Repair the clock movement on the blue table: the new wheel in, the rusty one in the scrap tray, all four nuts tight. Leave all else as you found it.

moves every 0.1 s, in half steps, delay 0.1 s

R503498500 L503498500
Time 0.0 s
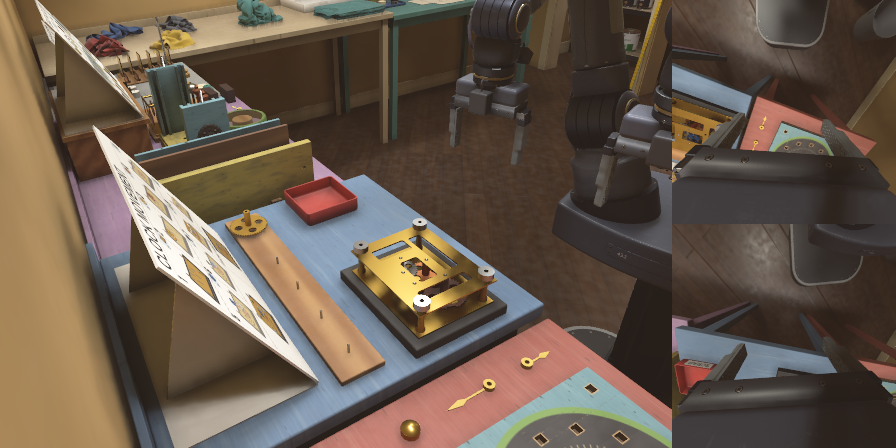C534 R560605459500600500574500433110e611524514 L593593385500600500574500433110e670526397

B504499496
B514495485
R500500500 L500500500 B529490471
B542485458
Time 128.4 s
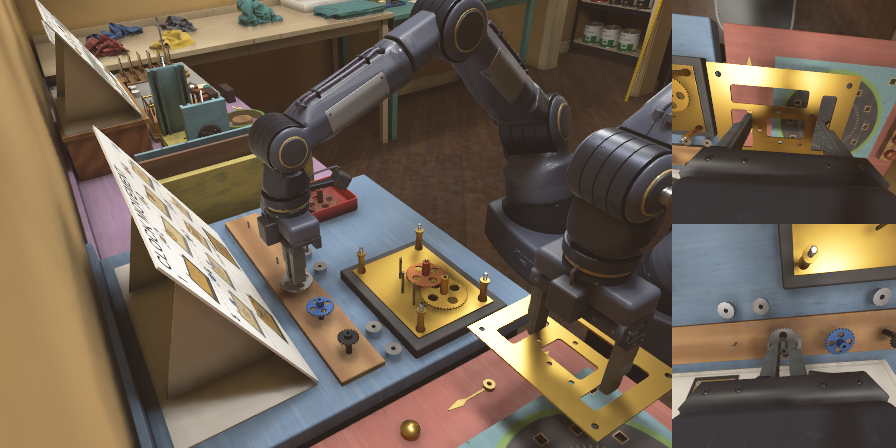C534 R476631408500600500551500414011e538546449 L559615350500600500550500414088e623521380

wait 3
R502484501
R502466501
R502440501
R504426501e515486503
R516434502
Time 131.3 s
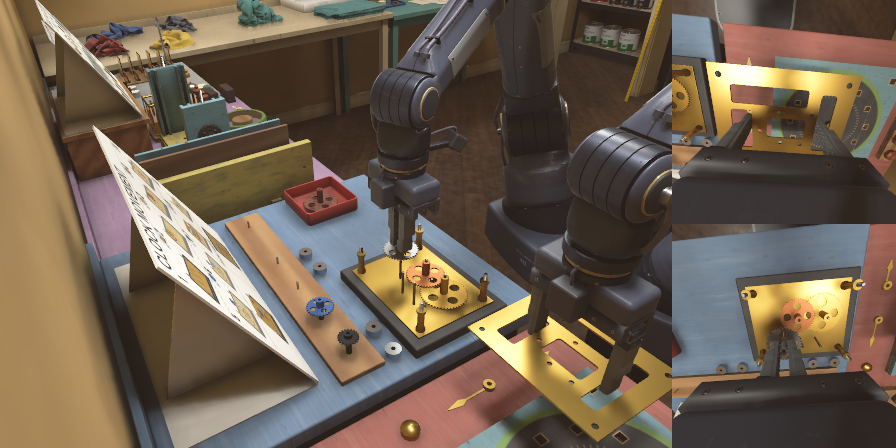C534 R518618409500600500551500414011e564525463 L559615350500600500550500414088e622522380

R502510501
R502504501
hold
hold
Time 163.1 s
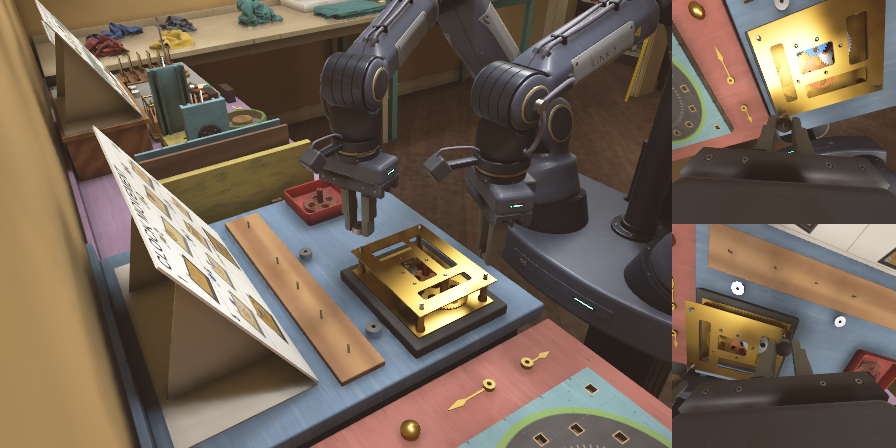C534 R502614414500600500420500561021e540534480 L547613395500600500487500599021e611532433

R504530501 L503528500
R503526500 L503524500
R502518501 L503516500
R502514501 L503512500
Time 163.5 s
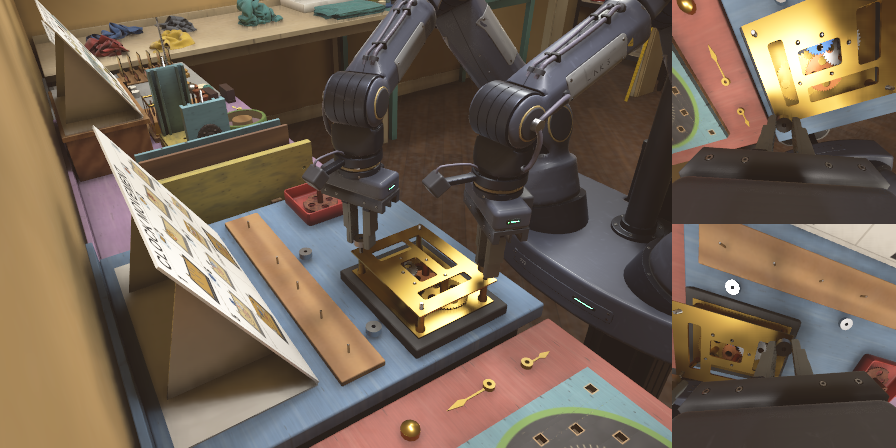C534 R503619414500600500420500561021e539535479 L547619395500600500487500599021e609533434

R503510500 L503510500
R503506500 L502508501
R503502500 L502504501
R503502500
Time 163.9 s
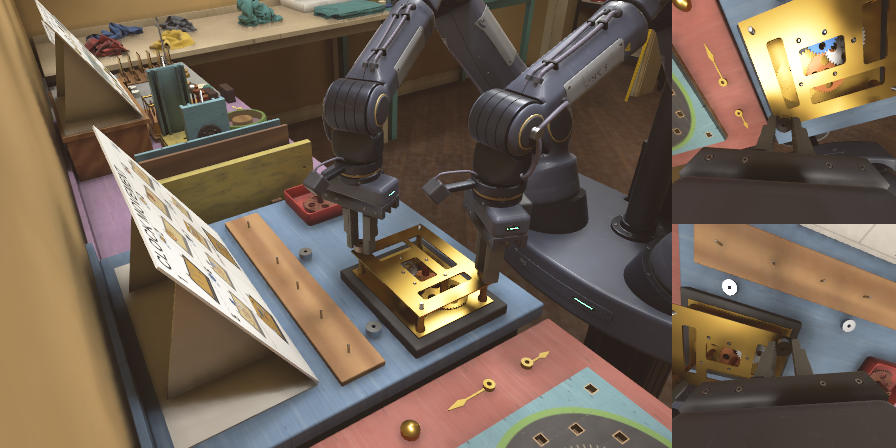C534 R502621414500600500420500561021e538536479 L547621395500600500487500599021e608533434

hold
hold
R503502500500550500500 L502500501500550500500e503490482
R503502500500600500500 L502500501500600500500
R503502500500622500500 L502500501500624500500
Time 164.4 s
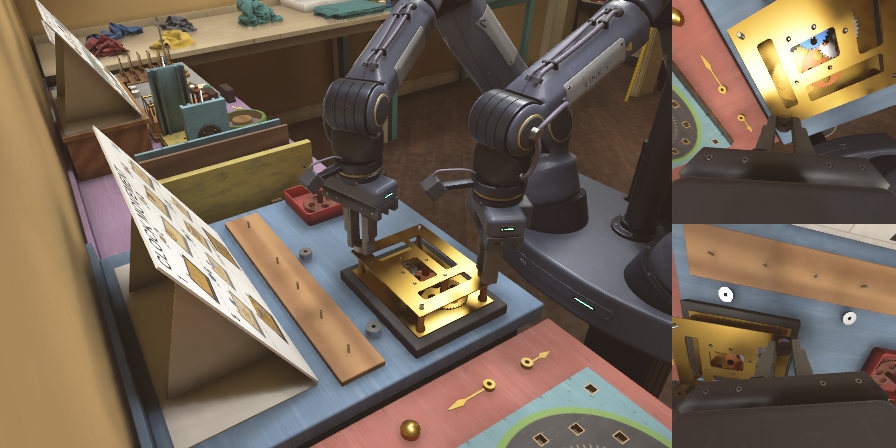C534 R502621414500600500437500577021e538536478 L547621395500600500510500600021e609533433

R503502500500622500500 L502500501502624501500
R503502500500626500500 L502500501502626501500
R503502500500626500500 L502498501500624500500
R503502500500628500500 L502498501500626500500
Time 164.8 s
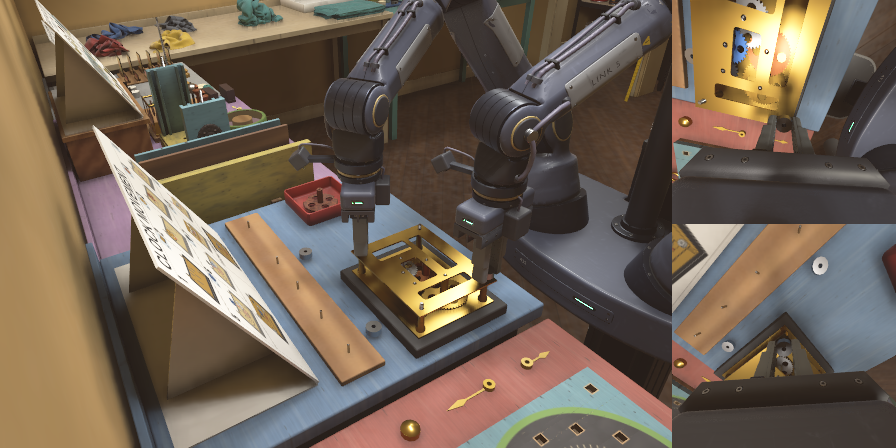C534 R503622414500600500519500598021e542533475 L547621395500600499583500555021e612526420

R503502500500626500500 L502498501503626500500
R503502500500626500500 L502498501503624500500e503490445
R501502498500626500500 L502498501500624500500
R501502498500626500500 L502498501500624500500
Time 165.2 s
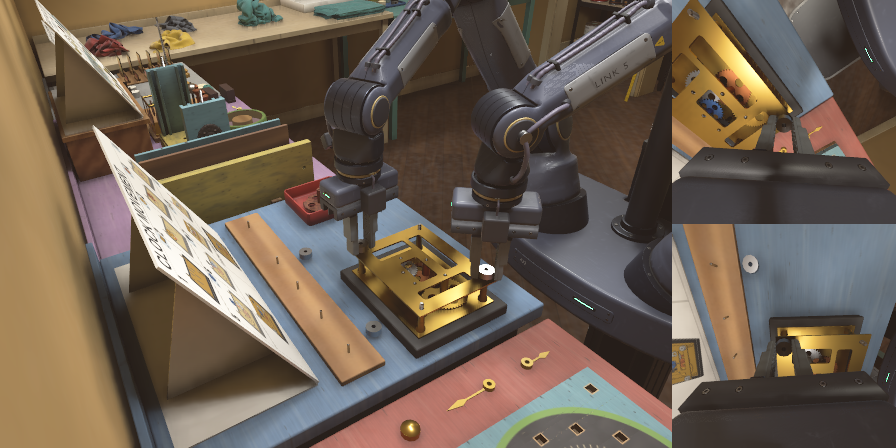C534 R502622414500600500589500545021e546531471 L547621395500600500595500469021e613523408

R501502498500624500500 L500498503501622498500
R501500498500626500500 L500498503500624500500
R503500500500626500500 L500498503500626500500
R503500500500624500500e524496468 L502498501500624500500
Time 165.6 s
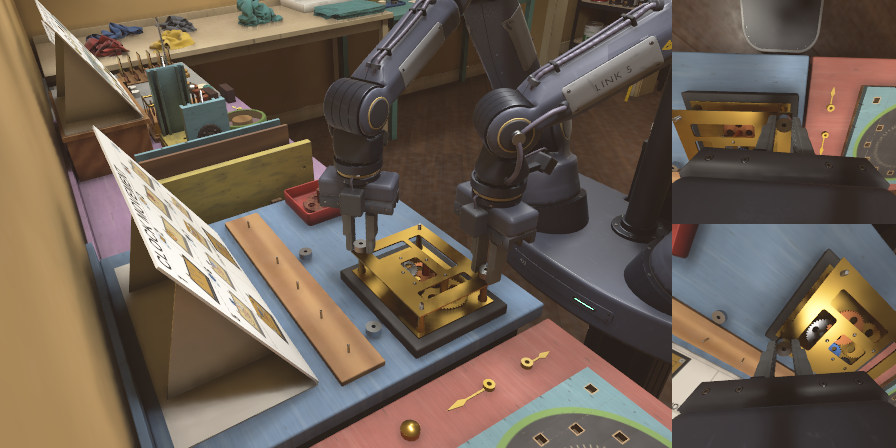C534 R502622414500600500591500459021e550530467 L547621395500600500535500406021e614522398

R503500500500624500500 L502498501500624500500
R503500500500626500500 L502498501500624500500e498504469
R502500501500624500500 L502498501500624500500
R502500501500624500500 L502498501500624500500
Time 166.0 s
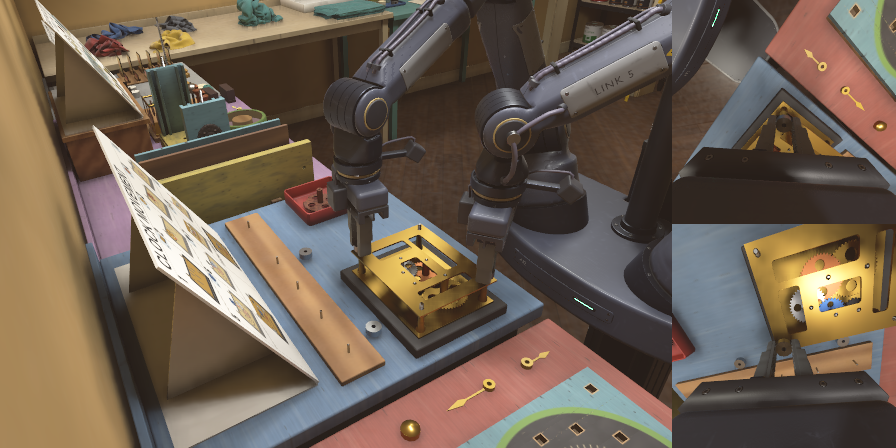C534 R502622414500600500525500403021e555529461 L547622395500600500449500414021e614522389

R502500501500626500500 L502498501500626500500
R503500500500626500500 L502496501500626500500
R503500500500626500500 L502496501500626500500e496504475
R503500500500626500500 L502496501500626500500
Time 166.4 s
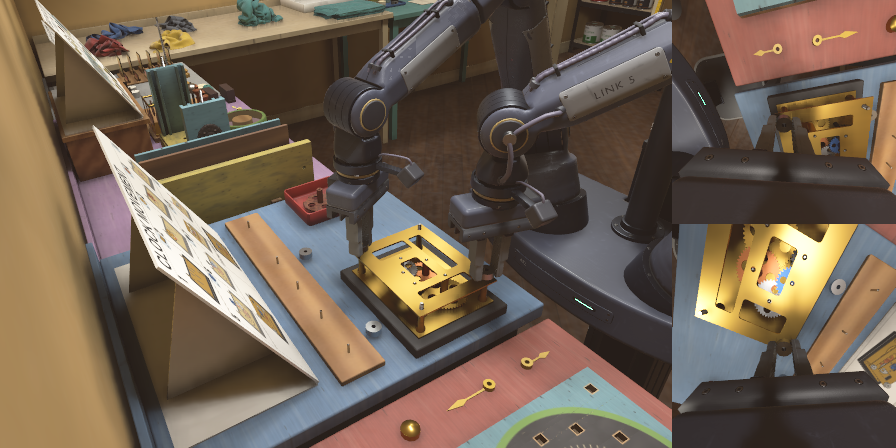C534 R502622414500600500440500420021e560529455 L547622395500600500401500487021e614524383

R503500500500626500500e530510455 L502496501500624500500
R503500500500624500500 L502496501500622500500
R503500500500624500500 L502496501500624500500
R503500500500624500500 L502496501500626500500
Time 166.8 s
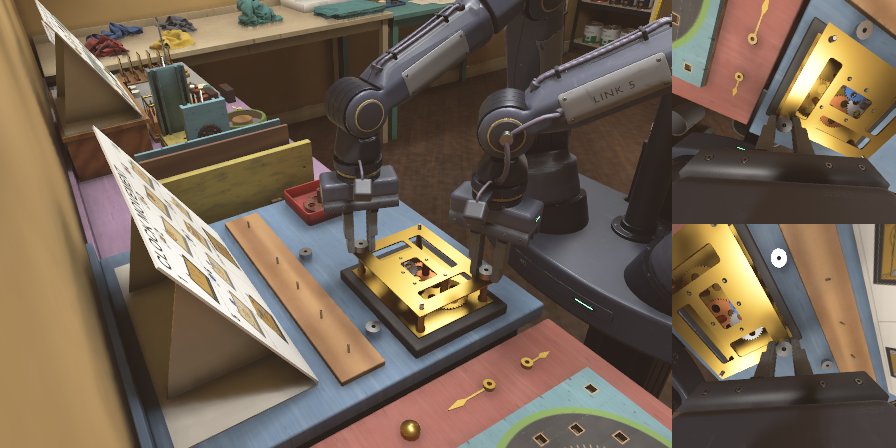C534 R502622414500600500400500497021e566531447 L547622395500600500427500568021e613525377

R503500500500618500514 L502496501500618500515
R503500500500574500511 L502496501500574500511
R503500500500528500500 L502496501500528500500
hold
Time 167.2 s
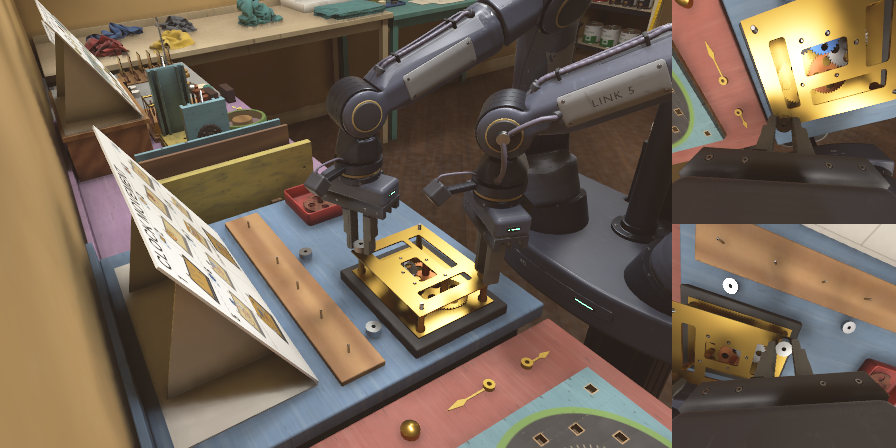C534 R502622414500600500420500560027e571534440 L547622395500600500486500599021e612527372

L502498501500500500500
L502500501
R502498501500492500500 L502500501500492500500
R502498501500450500500 L502500501500450500500e500494517
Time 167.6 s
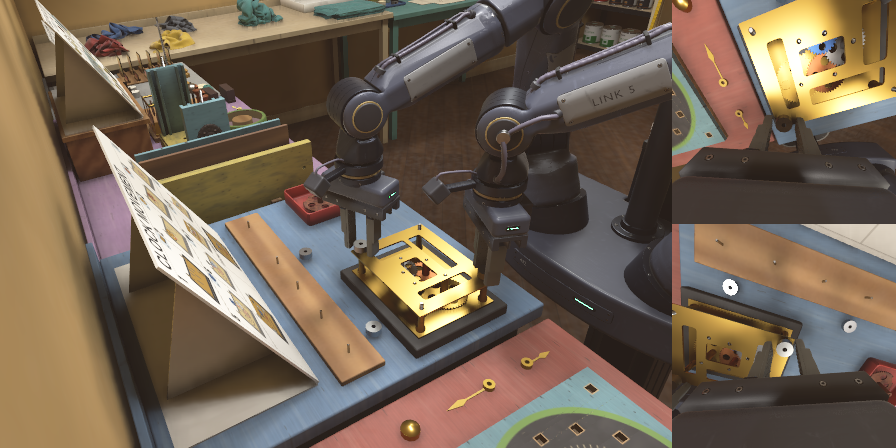C534 R503622414500600500420500560032e571534440 L547621395500600500486500599032e613526372

R502498501500404500500 L502500501500404500500
R500500503500382500500 L502498501500382500500
R500498500500376500500 L502498501500376500500
R500498500500374500500 L502498501500374500500
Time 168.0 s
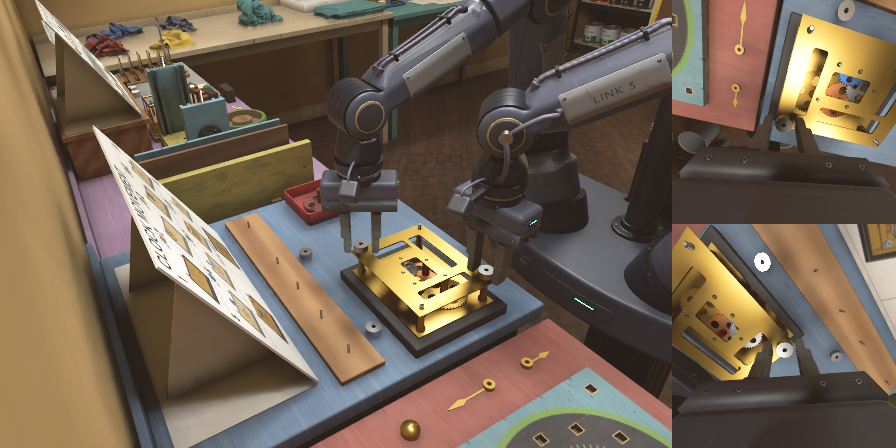C534 R503622414500600500400500498032e567531445 L547621395500600500428500569032e613525376

R502498501499374502500 L502500501500374500500
R502498501500376500500 L502500501500376500500e499494532
R502498501500378500500 L502500501500376500500
R502498501500376500500 L502498501500374500500
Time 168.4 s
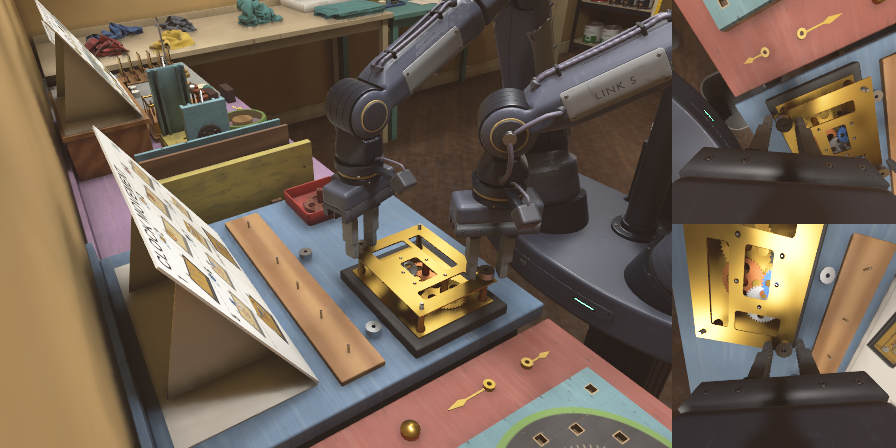C534 R502622414500600500440500420032e561529454 L547621395500600500401500486032e614524381

R502498501500376500500e477500528 L502498501501376498500
R502500501500376500500 L502498501501378498500
R502500501500378500500 L503500500498378499500
R502498501500378500500 L502498501498376499500e499496542
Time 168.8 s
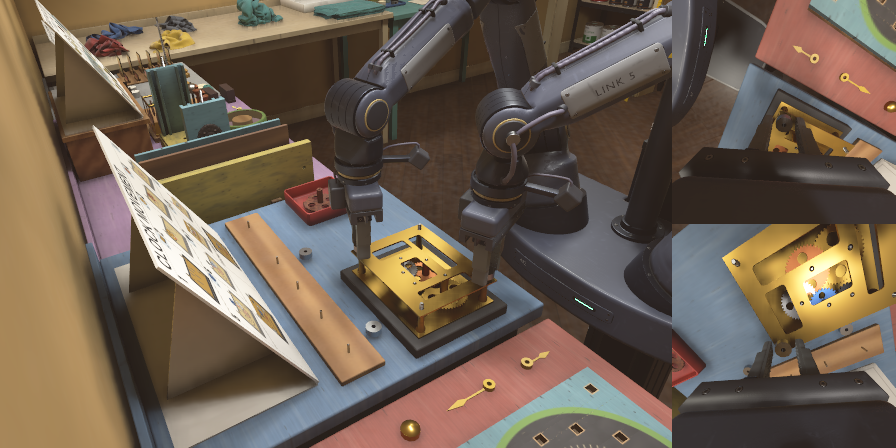C534 R502622414500600500526500403032e556529460 L547621395500600501450500414032e614523387

R502498501501378498500 L502498501500376500500
R502498501500374500500 L502498501500374500500
R502500501500376500500 L503500500500376500500
R503498500500376500500 L503500500500378500500
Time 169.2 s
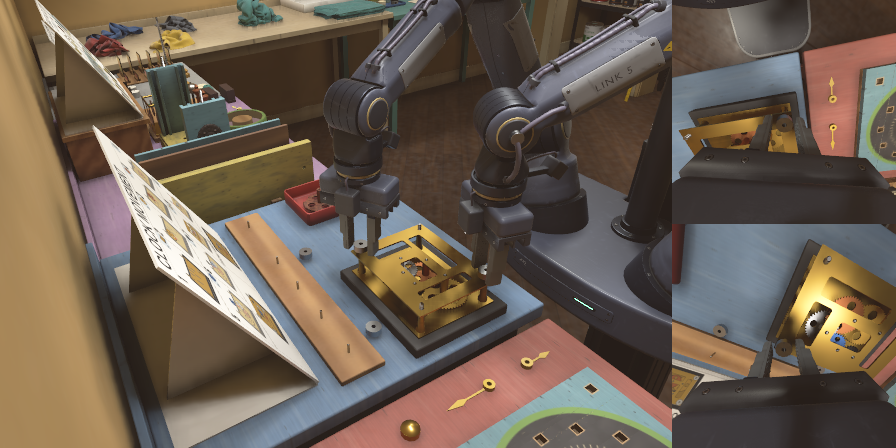C534 R502622414500600500591500459032e551530466 L547621395500600500536500407032e614522395

R503498500500376500500 L502500501500378500500e495504551
R502498501500374500500 L502500501500374500500
R502500501500374500500 L502498501500374500500
R502498501500374500500e484508515 L503498500500374500500
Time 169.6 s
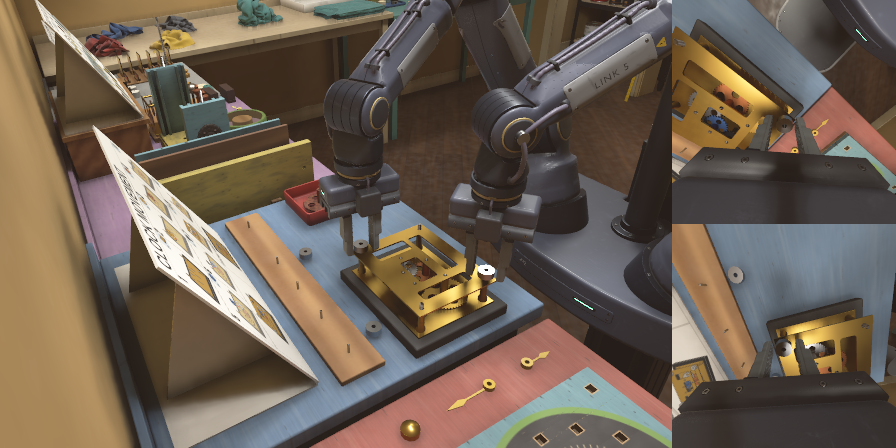C534 R502622414500600500589500546032e547531471 L547621395500600500595500470032e613523405

R503498500500376500500 L503500500498376499500
R503498500500376500500 L503500500498376499500
R500500500500376500500 L502498501500378500500
R502500501500378500500 L502498501499378502500e487524565
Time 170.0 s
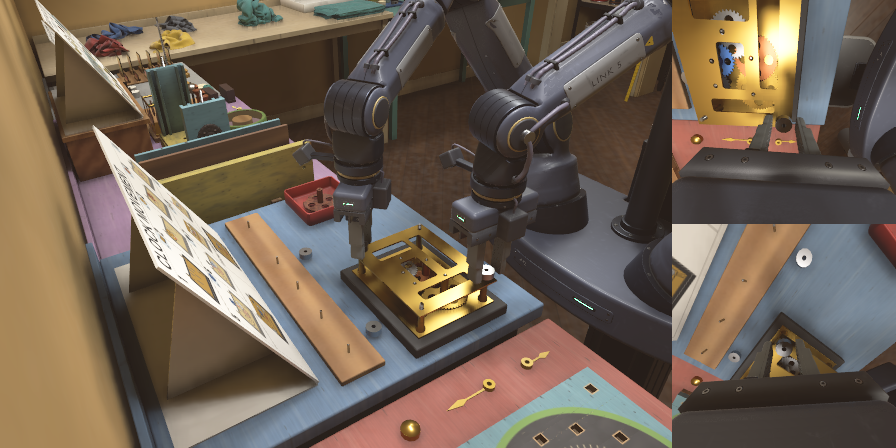C534 R502622414500600500519499598032e543533474 L547621395501600500583500556032e612525417

R503498500500378500500 L503500500499376502500
R503498500498376499500 L503500500500374500500
R501498498498384499500 L501500498500386500500
R502500501500426500500 L500500500500428500500
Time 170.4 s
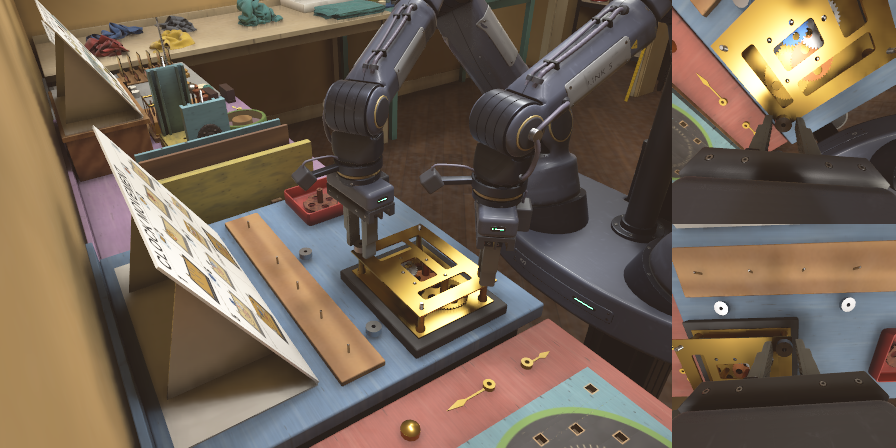C534 R502622414501600500436500577032e539536478 L547621395500600500508500600032e610531430

R503500500499472502500 L502498501500474500500
hold
R503498500500500500500 L504498498500500500500
L503500500
hold
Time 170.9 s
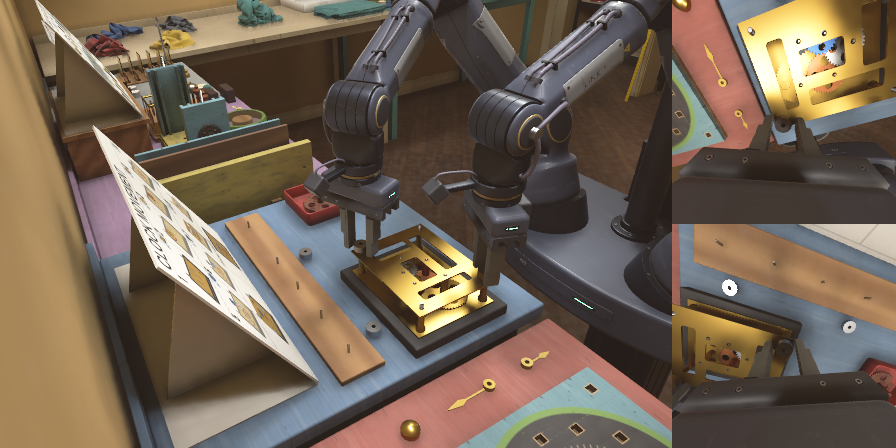C534 R502622414500600500420500560032e537537479 L547621395500600500486500599032e608533434

hold
hold
R503498500500500500468 L503498500500500500468
hold
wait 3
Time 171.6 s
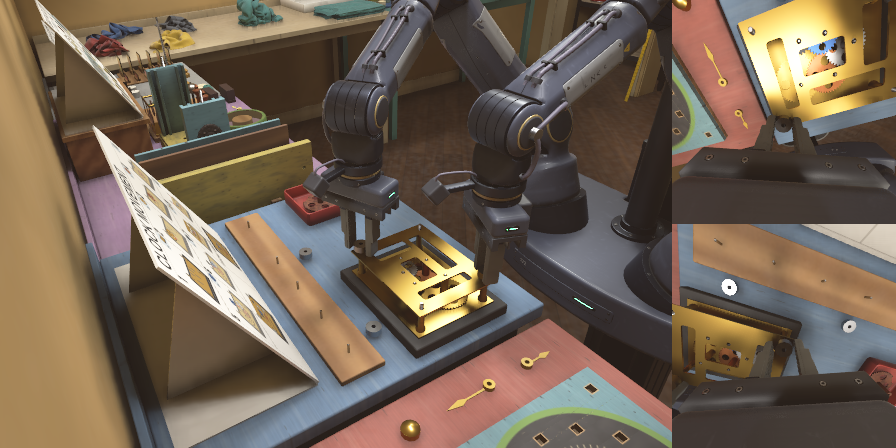C534 R502622414500600500420500560023e537537479 L547621395500600500486500599022e608533434

hold
R503498500500526500500 L502500501500528500500
R503498500500574500500 L502500501500574500500
R503498500500610500500 L502500501500610500500
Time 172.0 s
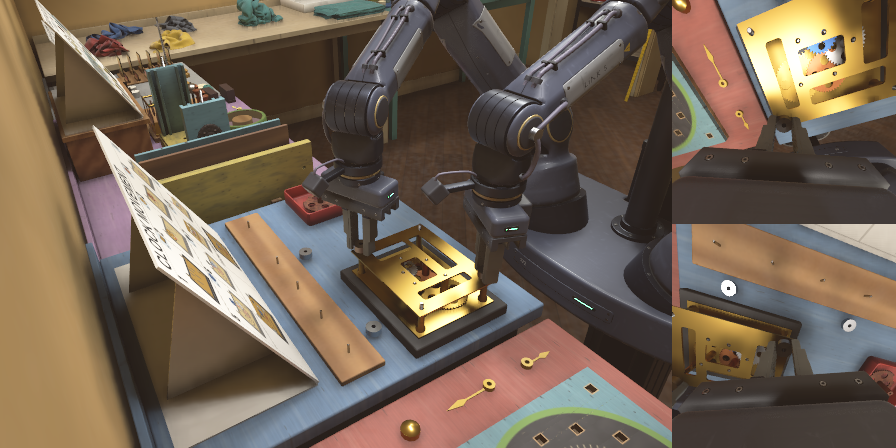C534 R502622414500600500424500565021e537537479 L547621395500600500493500600021e608533433

R503498500500624500500 L502500501502624501500e513472442
R503498500500626500500 L502500501502628501500
R503498500500624500500 L502500501502626501500
R503498500500626500500 L502500501502626501500
